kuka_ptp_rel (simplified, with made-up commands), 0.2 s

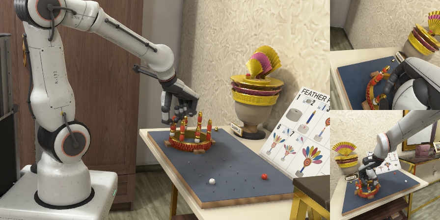R joints -44 -16 132 4 33 -26, 358 348 104, 0 0 -100, 60 80 0, 5, tips 24 46 155, 26 84 157, 9 63 103, -14 58 92, -30 57 83. Torso joints 367. Camera 378 -963 527, -4 96 -27, 100 6 6

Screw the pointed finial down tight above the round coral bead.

GRIP(0.2)
SET_thumb({thumb_x -8.6, thumb_y 4.4, thumb_z -0.1})
SET_index({index_x 8.6, index_y -4.5, index_z 0.0})
